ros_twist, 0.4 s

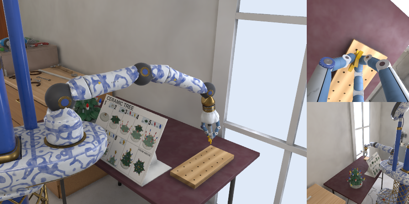R 750 -10 835, 19 0 -98, 37 -92 7, 2, tips 0 -14 146, 5 4 145, -4 4 145. Base. Camera -26 -1046 1514, 38 85 -37, 92 -40 1

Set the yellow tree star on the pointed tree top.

twist: {linear: {x: -0.120, y: 0.137, z: 0.074}, angular: {x: 0.00, y: 0.01, z: 0.10}}
gripper: {position: 0.036}
thumb: {thumb_x: 0.000, thumb_y: 0.009, thumb_z: -0.010}
index: {index_x: -0.015, index_y: -0.006, index_z: -0.018}
middle: {middle_x: 0.017, middle_y: -0.006, middle_z: -0.020}
cmd_vel: {linear: {x: 0.000, y: 0.000}, angular: {z: 0.000}}
